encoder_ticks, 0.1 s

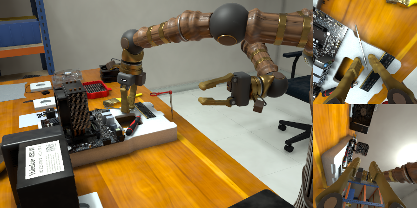R joints 87 -15 67 98 -12 80 22, 416 257 898, 80 60 1, -1 0 100, 24. L joints 102 12 46 40 -53 -65 20, 673 215 811, 16 0 -99, 1 -100 0, 19. Torso joints 276. Camera 240 1014 1193, 36 -85 -39, -93 -37 -3
3034,1877,2805,3165,1910,2956,2294,24,3205,2180,2568,2503,1448,1309,2271,19,276

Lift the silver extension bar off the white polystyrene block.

3034,1877,2805,3164,1910,2955,2294,24,3203,2180,2567,2504,1447,1313,2272,19,276
